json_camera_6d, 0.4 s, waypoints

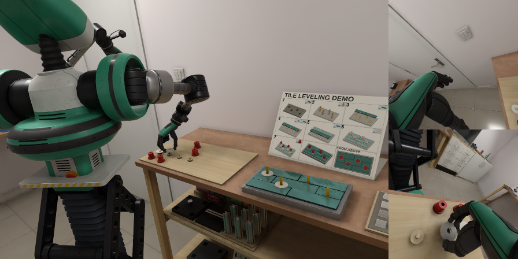R -131 99 1348, 9 94 32, -97 17 -20, 35, tips 15 16 124, 24 66 126, 6 65 125, -10 41 57, -21 40 52. L -361 -287 1322, 13 94 33, -18 35 -92, 96, tips 15 12 123, 21 -106 124, 4 -106 125, -13 -107 122, -28 -104 102. Base. Camera 1412, -13 -93 -33
{"right": {"position": [-0.131, 0.099, 1.348], "rotation": [0.242, 0.294, -0.925, -0.966, 0.165, -0.200], "gripper": 0.035, "thumb": [0.015, 0.016, 0.124], "index": [0.024, 0.066, 0.126], "middle": [0.006, 0.065, 0.125], "ring": [-0.010, 0.041, 0.057], "little": [-0.021, 0.040, 0.052]}, "left": {"position": [-0.361, -0.287, 1.322], "rotation": [0.975, -0.066, -0.214, -0.179, 0.348, -0.920], "gripper": 0.096, "thumb": [0.015, 0.012, 0.123], "index": [0.021, -0.106, 0.124], "middle": [0.004, -0.106, 0.125], "ring": [-0.013, -0.107, 0.122], "little": [-0.028, -0.104, 0.102]}, "base": [0.000, 0.000, 0.000]}

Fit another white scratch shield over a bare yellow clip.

{"right": {"position": [-0.131, 0.072, 1.337], "rotation": [0.259, 0.289, -0.922, -0.961, 0.170, -0.217], "gripper": 0.019, "thumb": [0.017, 0.024, 0.123], "index": [0.023, 0.059, 0.125], "middle": [0.006, 0.062, 0.124], "ring": [-0.011, 0.043, 0.056], "little": [-0.021, 0.041, 0.051]}, "left": {"position": [-0.361, -0.287, 1.322], "rotation": [0.975, -0.066, -0.214, -0.179, 0.348, -0.920], "gripper": 0.096, "thumb": [0.015, 0.012, 0.123], "index": [0.021, -0.106, 0.124], "middle": [0.004, -0.106, 0.125], "ring": [-0.013, -0.107, 0.122], "little": [-0.028, -0.104, 0.102]}, "base": [0.000, 0.000, 0.000]}
